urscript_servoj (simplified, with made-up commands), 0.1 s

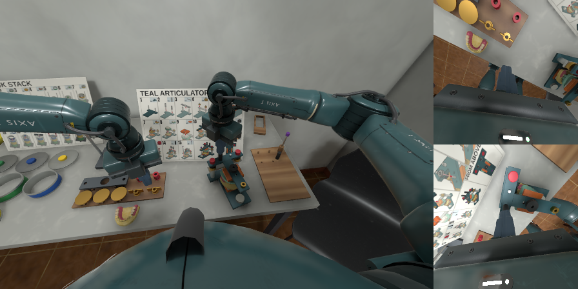R joints 80 26 -81 99 -98 95 -60, 447 -71 153, 1 0 -100, -76 -66 -1, 0. L joints 111 41 -118 123 -83 70 -87, 363 147 152, 0 0 -100, 27 -96 0, 0. Torso joints 405. Base. Head -8 46. Camera 106 -11 534, 69 -10 -72, -14 -99 0
right: servoj([1.3970, 0.4567, -1.4161, 1.7192, -1.7161, 1.6648, -1.0423])
right: rq_move(255)
left: servoj([1.9367, 0.7109, -2.0587, 2.1432, -1.4568, 1.2266, -1.5242])
left: rq_move(255)
set_torso([0.405])
set_base([0.000, 0.000, 0.0000])
set_head([-0.1383, 0.8039])

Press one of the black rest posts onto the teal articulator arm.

right: servoj([1.4136, 0.4840, -1.4077, 1.7404, -1.7004, 1.6839, -1.0568])
left: servoj([1.9421, 0.7116, -2.0551, 2.1470, -1.4524, 1.2307, -1.5219])
set_torso([0.404])
set_base([0.000, 0.000, 0.0001])
